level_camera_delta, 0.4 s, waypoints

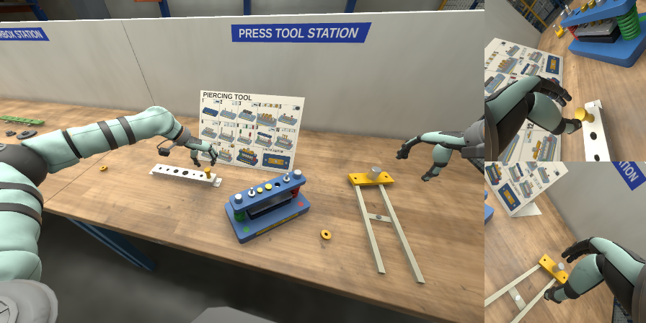R 404 297 292, 0 100 0, -2 0 100, 61, tips 12 3 104, 20 76 106, 5 76 106. L -145 417 442, 0 100 0, -97 0 -23, 34, tips 12 -16 104, 20 -63 105, 5 -63 105. Base. Camera 518, -2 68 73, 100 3 0

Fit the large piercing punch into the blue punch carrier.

R500500500500500500499t500499500i500500500m500500500 L501521500501501500500t500500500i500501500m500500500 B500500500
